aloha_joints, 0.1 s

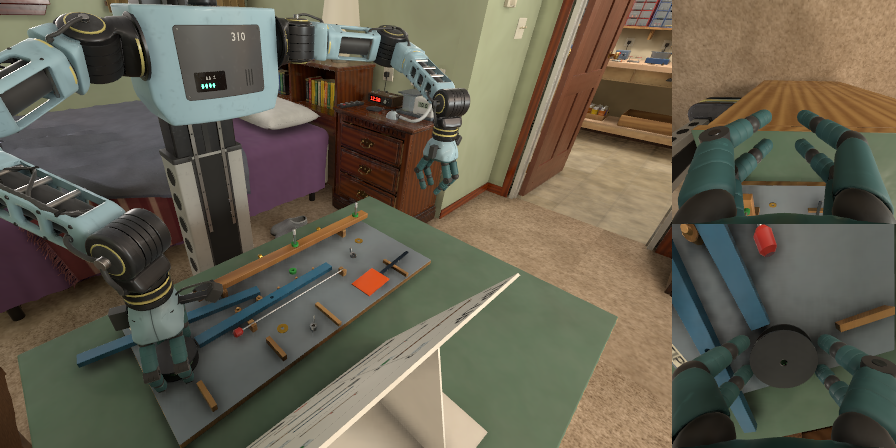R joints 61 60 -82 90 76 -73 51, 478 -331 807, 0 1 -100, 94 -35 0, 69, tips 19 -42 128, 19 42 128, -19 43 128, -19 -43 128. L joints 88 71 -106 94 -92 72 24, 462 401 869, 0 0 -100, 100 1 0, 26, tips 18 21 131, 19 -21 131, -19 -20 131, -19 21 131. Torso joints 709. Base. Camera 883 -379 1274, -60 58 -54, 68 73 3
[1.528, 1.247, -1.846, 1.641, -1.610, 1.254, 0.413, 0.23, 0.018, 0.021, 0.131, 0.019, -0.021, 0.131, -0.019, -0.020, 0.131, -0.019, 0.021, 0.131, 1.068, 1.041, -1.428, 1.566, 1.319, -1.273, 0.895, 0.61, 0.019, -0.042, 0.128, 0.019, 0.042, 0.128, -0.019, 0.043, 0.128, -0.019, -0.043, 0.128, 0.709, 0.000, 0.000, 0.000]

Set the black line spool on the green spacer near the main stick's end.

[1.528, 1.247, -1.846, 1.641, -1.610, 1.254, 0.413, 0.23, 0.018, 0.022, 0.131, 0.019, -0.020, 0.131, -0.019, -0.020, 0.131, -0.019, 0.020, 0.131, 1.069, 1.042, -1.428, 1.566, 1.320, -1.273, 0.895, 0.53, 0.019, -0.037, 0.119, 0.019, 0.037, 0.119, -0.019, 0.037, 0.119, -0.019, -0.037, 0.119, 0.709, 0.000, 0.000, 0.000]
